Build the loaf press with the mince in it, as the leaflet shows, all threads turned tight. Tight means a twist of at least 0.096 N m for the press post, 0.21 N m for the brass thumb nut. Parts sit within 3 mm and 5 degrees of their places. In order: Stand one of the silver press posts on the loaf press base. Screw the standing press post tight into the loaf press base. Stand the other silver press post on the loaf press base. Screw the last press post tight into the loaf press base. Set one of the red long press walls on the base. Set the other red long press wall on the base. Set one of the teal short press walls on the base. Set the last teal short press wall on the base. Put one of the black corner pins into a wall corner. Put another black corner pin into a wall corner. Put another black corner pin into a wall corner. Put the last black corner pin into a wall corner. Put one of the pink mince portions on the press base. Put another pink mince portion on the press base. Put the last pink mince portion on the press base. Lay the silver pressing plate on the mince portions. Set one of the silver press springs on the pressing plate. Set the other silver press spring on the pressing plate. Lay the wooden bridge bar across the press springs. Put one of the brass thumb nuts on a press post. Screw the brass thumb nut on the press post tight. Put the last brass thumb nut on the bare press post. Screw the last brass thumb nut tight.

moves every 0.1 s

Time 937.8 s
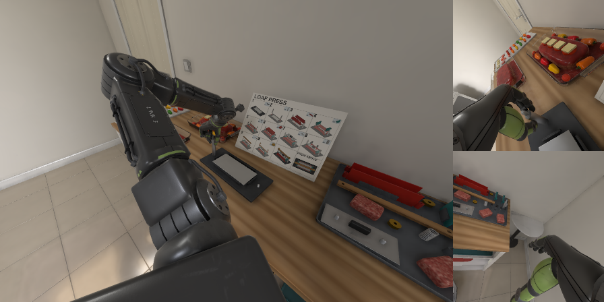C538 R585537184501600500594499533096t515488623i521606624m504606625r487607622l472604602e559533115 L483603402500600500569500427014t515471624i523441625m506444626r490460566l479461560e445523341 E571537

L502499499499522500500t500498500i500501500m500501499
L502499498500537500500t501491498i499502499m500504498r500500499l500500499
L501499498500548500500t501487496i499505497m500507497r500500497l500500497
L500499497500548501500
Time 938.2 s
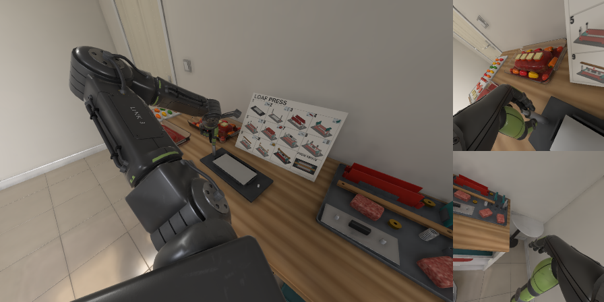C538 R585537184501600500594499533096t515488623i521606624m504606625r487607622l472604602e559533115 L483603402500600500516500401010t516467624i524440625m507444625r490460564l479460558e437520333 E571537

L500499497500541501500t500489497i499508497m499507497r500500497l501500497
L501499498499535500500t499489497i498510497m499508496r500500497l501500498e493494487
L501499498499533500500t499487496i498512496m499509495r500500497l500500498
L500499498500530501500i498513496r500500497l500500498e480521494
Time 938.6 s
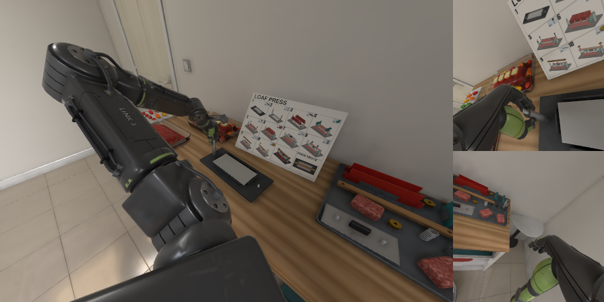C538 R585537184501600500594499533096t515488623i521606624m504606625r487607622l472604602e559533114 L482603402500600500465500406008t516466623i524439626m506445625r490460561l479460555e433519326 E571537

L500500498500529500500m500509496r500500497l500500498e469544495
L500500498499530500500l500499498
L499501498498531501500r500499498l500499498
L500502497498534501500
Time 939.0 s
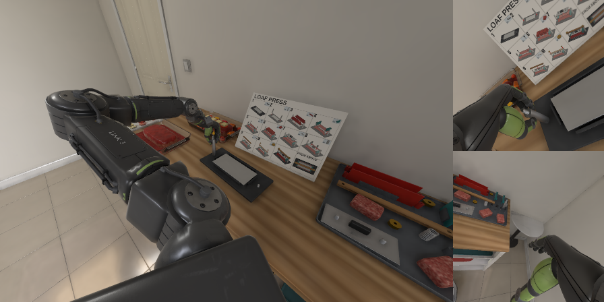C538 R585537184501600500594499533096t515488623i521606624m504606625r487607622l472604602e559533114 L483603403500600501427501432008t516466623i525440626m507445625r490460558l479459552e423537326 E571537

L500502496498540501500t499486496i497514495m499509496r500499498l500499498
L500502496497545502500
L499503496497550502500
L499503495497554502500r499498499
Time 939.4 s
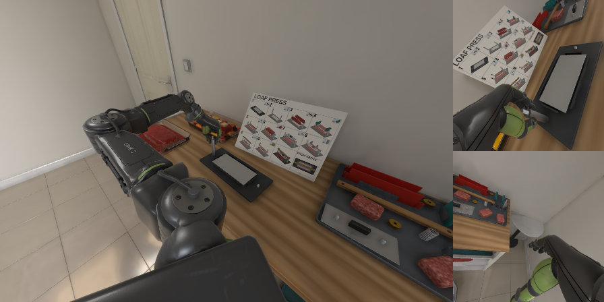C538 R585537184501600500594499533096t515488623i521606624m504606625r487607622l472604602e559533114 L483602403501600502400501493008t516465624i525440626m506445625r491459556l478459551e425553334 E571537

L498503495497549501500
L497503495497541501500
L497502495498525502500
L496502495
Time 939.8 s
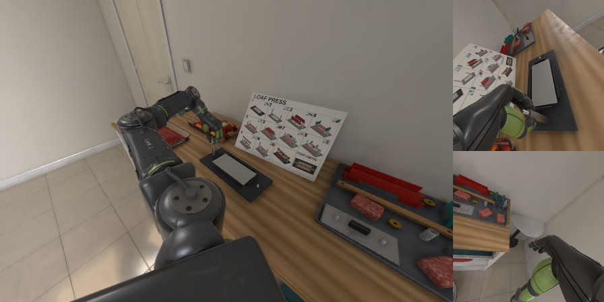C538 R585537184500600500594499533096t515488623i521606624m504606625r487607622l472604602e558533114 L483602403502600501409501541008t514466624i525441625m506446625r490457556l478459551e436556346 E571537

hold
hold
L500502498t502487496i497510497m500508497
L504501500499498502500t501495499i499504499m500503499
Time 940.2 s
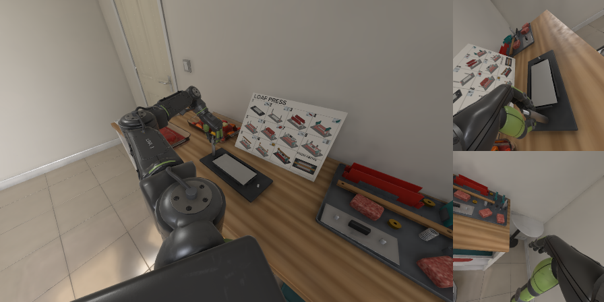C538 R585537184501600500594499533096t515488623i521606624m504606625r487607622l472604602e559533115 L484602403501600501409500541008t514467624i525442626m506446625r490457556l478459551e437556347 E571537

L503501500499496501500t500501500i500499500m500499500
L502501500499493500500t500502500i500497500m500496500
L501501500499484501500t500504500i500495500m500494500
L501500500500472501500t500507500i500492500m500487500r500500503l500500502
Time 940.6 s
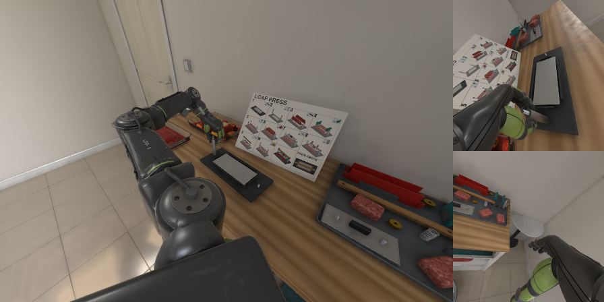C538 R585537184501600500594499533096t515488623i521606624m504606625r487607622l472604602e559533114 L484603403500600500403500523016t514471624i525438626m506441625r490457556l478459551e436556345 E571537

L499499500501460500500t501506500i499494500m500490501r500501504l500501503
L498498499501451499500t501502500i499497500m500494500r500502507l501502506
L499497499501450499500t501499500l500501503
L500497499501452499500r500500504
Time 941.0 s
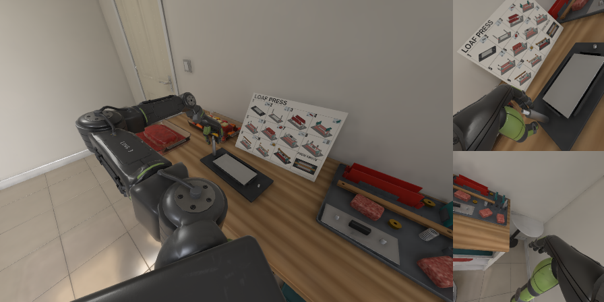C538 R585537184501600500594499533096t515488623i521606624m504606625r487607622l472604602e559533115 L484603404499600500410499456026t515474624i524433626m506433625r490459563l478460556e425550333 E571537

L500497500501457499500t500499500r500500502l500500502
L501497500501461499500r500500502
L501497499501465499500
L501498498501468499500r500500502l501500502
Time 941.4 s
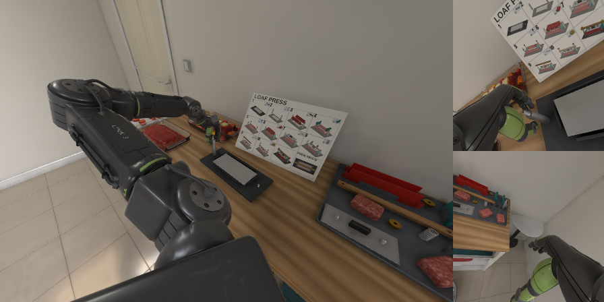C538 R585537184501600500594499533096t515488623i521606624m504606625r487607622l472604602e559533115 L483603403499600500448499414025t515473624i524433626m506433625r490459565l478460558e425532327 E571537

L502498498501469499500e518467501
L502499499501468499500
L501499500501466499500l500501501
L500499500500464499500
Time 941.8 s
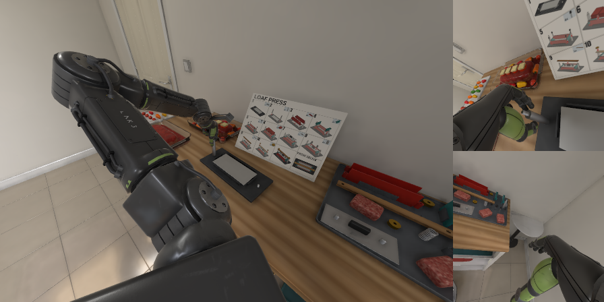C538 R585537184501600500594499533096t515488623i521606624m504606625r487607622l472604602e559533115 L483603403500600500494500400025t515473624i524433626m506433625r490459566l479461560e432522329 E571537

L501499499500457499500
L501499499500450500500
L502499499501446500500
L502500499501445500500
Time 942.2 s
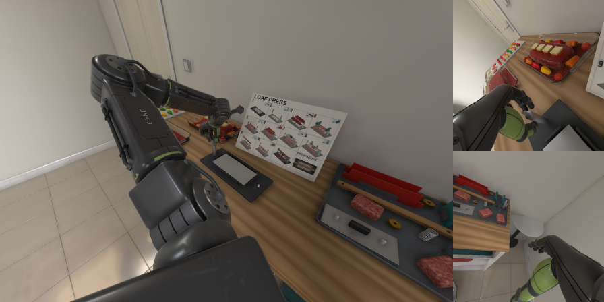C538 R585537184501600500594499533096t515488623i521606624m504606625r487607622l472604602e559533115 L483603402500600500555500416025t515473624i524433626m506433625r490459566l478461560e441524338 E571537

L502500498501446500500
L502500497500447499500t500495500i500506500m500504500
L502500497500455499500
L501500498500466500500t500495500i500506500m500504500
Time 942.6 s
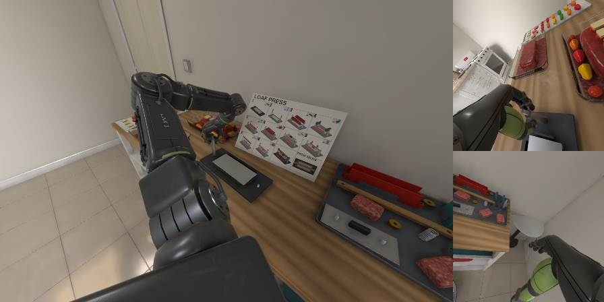C538 R585537184501600500594499533096t515488623i521606624m504606625r487607622l472604602e559533114 L483603401500600500598500482017t515469624i524438626m506437625r490459566l478461560e451533350 E571537

L500500499500482500500t500496500i500506500m500504500e511507508
Lt500496500i500506500m500504500
L501498499t500501500i500501499m500504500
Lm500504500
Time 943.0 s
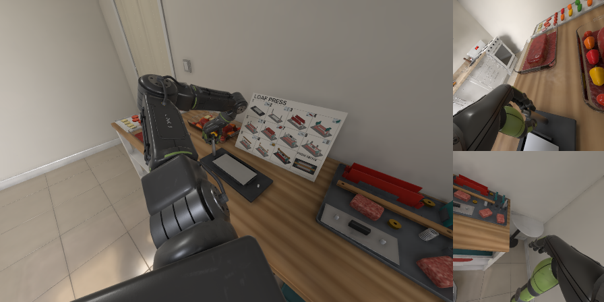C538 R585537184501600500594499533096t515488623i521606624m504606625r487607622l472604602e559533114 L483603401500600500600500492013t515469625i525440626m506441625r490459566l478461560e453535352 E571537

Li499500499m500504500
Lm500505500
L501499499500503500500t501494498i499503499m500501499r500500499
L501499499500514500500t501488496i499506498m500503497r500500497l501499498
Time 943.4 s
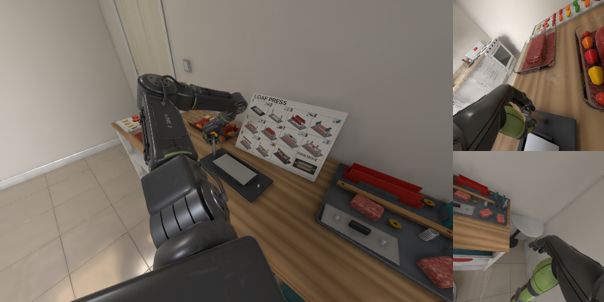C538 R585537184501600500594499533096t515488623i521606624m504606625r487607622l472604602e559533114 L483603401500600500599500490012t515469624i524440625m506443626r490459566l478461560e453534351 E571537

L500499500500527501500t502483495i499508497m500506496
L500498500500540501500t501488497i499507498m500505498r500500497l501500497
L499497501499549500500r500500497l501500497
L499498502499553500500t501488497r500500497
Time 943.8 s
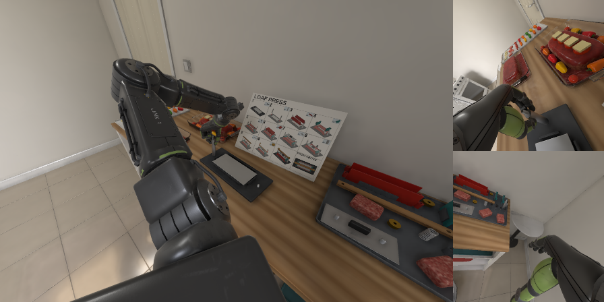C538 R585537184501600500594499533096t515488623i521606624m504606625r487607622l472604602e559533115 L483603402500600500579500439010t515467624i524441625m506443625r490459563l479461557e446526344 E571537

L500498502499554500500t501485495i498508497m500506497r500500497l500500498
L500498502499554501500t502482494r500500497l500500498
L501499502500553500500i498508497m500506497l500500498
L501499501500546500500r500499497l500499498e484495479
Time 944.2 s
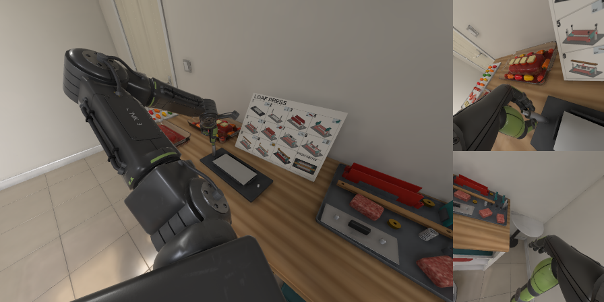C538 R585537184501600500594499533096t515488623i521606624m504606625r487607622l472604602e559533115 L483603403500600499503499400009t516467624i523441625m507444625r490460559l479461553e435521331 E571537

L501499501500538500500t501482494m499506497l500499498e494493487
L501499502500533500500
L501499503500530500500e482520495
L501499503500529501500i499509497r500499499l500499499e471543497
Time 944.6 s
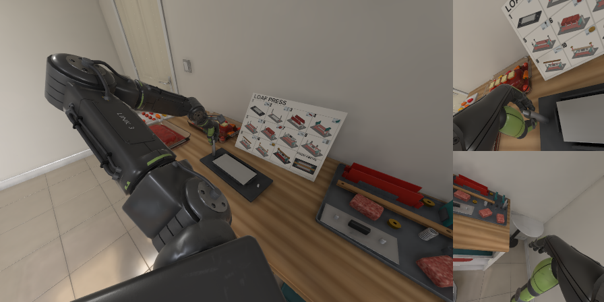C538 R585537184501600500594499533096t515488623i521606624m504606625r487607622l472604602e559533115 L483603403500600500456500410009t516467624i523441625m506445624r490459557l479460552e430522327 E571537

L501500503500530500500
L501501503499532500500
L502501502499534501500t500482494m500503499r499499499
L503502502499539501500
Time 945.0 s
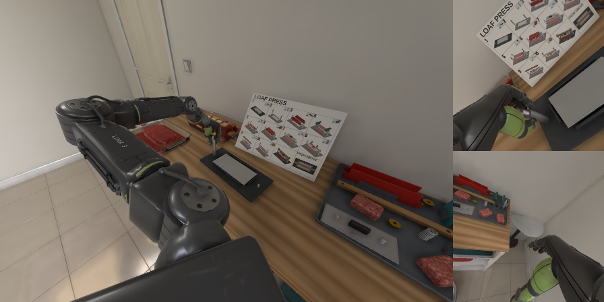C538 R585537184501600500594499533096t515488623i521606624m504606625r487607622l472604602e559533115 L483603403500600500423500436008t516466624i524441625m506446623r490458556l478459551e423542328 E571537

L503502502498544501500
L504502502498549501500
L504502501498552501500t499483494i497510496m500502499
L505502500498548500500
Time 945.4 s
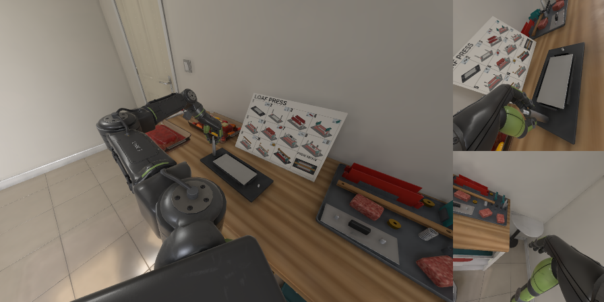C538 R585537184501600500594499533096t515488623i521606624m504606625r487607622l472604602e559533115 L484603404500600501400500510008t516466624i524440625m506446624r490457556l478459551e430554340 E571537

L505502500498541500500
L504502500499527501500
L504502499499512501500
hold
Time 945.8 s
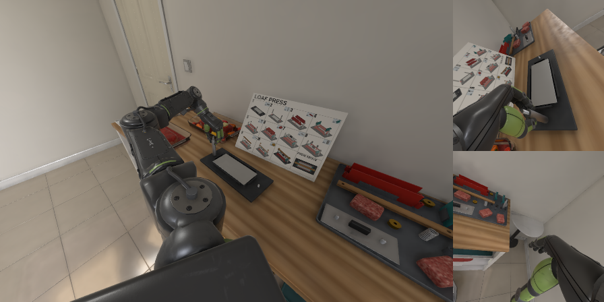C538 R585537184501600500594499533096t515488623i521606624m504606625r487607622l472604602e559533115 L484603403500600501408500540008t516466624i523440625m505446623r490457556l478459551e438556347 E571537

L503501500
hold
Lt498484494m500501500
Lt499492498i499505499
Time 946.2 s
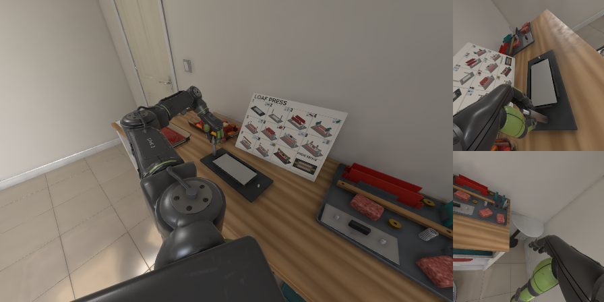C538 R585537184501600500594499533096t515488623i521606624m504606625r487607622l472604602e559533115 L484603403500600501409500540008t516466624i523440625m505446624r490457556l478459551e439556348 E571537

L503502499500498500500t500501500i500499500m500499500
L503502499500497500500t500502500i500498500m500497500
L502501499499496500500t500504500i500495500m500495500
L502499499499488500500t500505500i500493500m500490501r500501502l500501501
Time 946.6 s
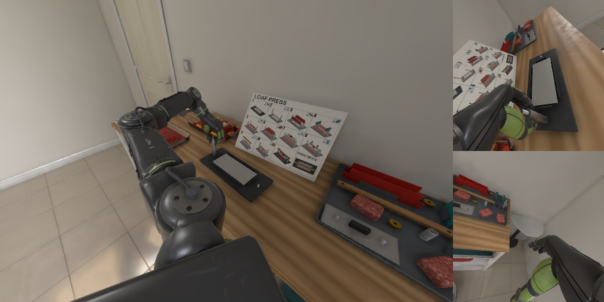C538 R585537184501600500594499533096t515488623i521606624m504606625r487607622l472604602e559533114 L484604403500600500406500535016t515470624i523437625m505442623r490457556l478459551e437556346 E571537

L501498499500477500500t500505500i500495500m500491501r500501504l500501503
L500498499501465500500t500502500i500498500m501493501r501503505l501503504
L499498499501454500500m501497501r500501506l501501505
L499498499501450500500r500500504
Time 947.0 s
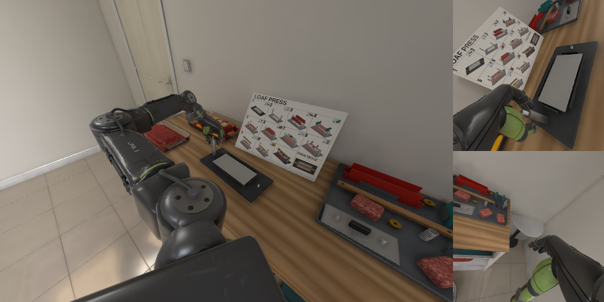C538 R585537184501600500594499533096t515488623i521606624m504606625r487607622l472604602e559533114 L484604403499600500401499488025t515473624i524433625m506434625r490460561l479461555e427553337 E571537

L500497500501452499500r500499503l500500503
L501497500502455499500r500500502
L501497500502460499500r500500502l500500502
L501497500501465499500
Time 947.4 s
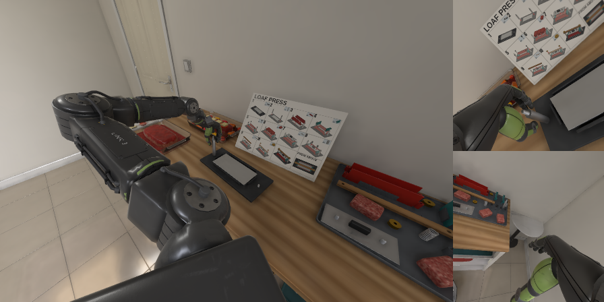C538 R585537184501600500594499533096t515488623i521606624m504606625r487607622l472604602e559533115 L483603403499600500434500425025t515473624i523433625m506433625r490459565l478461559e423539328 E571537

L501498499500467499500r500500501
L502498499501468499500e521460500
L502499499501469499500e517476503
L501499499500467499500
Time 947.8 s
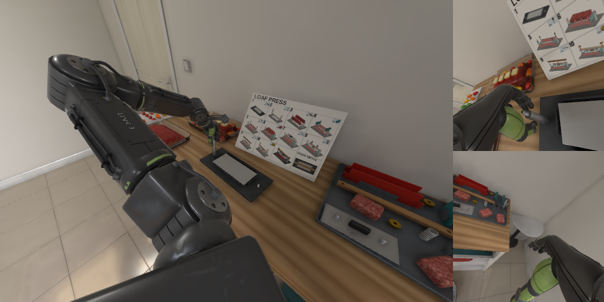C538 R585537184501600500594499533096t515488623i521606624m504606625r487607622l472604602e559533115 L483603403499600500475500403025t515473624i523433625m506433625r490459566l478461559e431523327 E571537

L501499500500465499500
L501499500501461499500
L501499500501453499500
L501499499501448499500
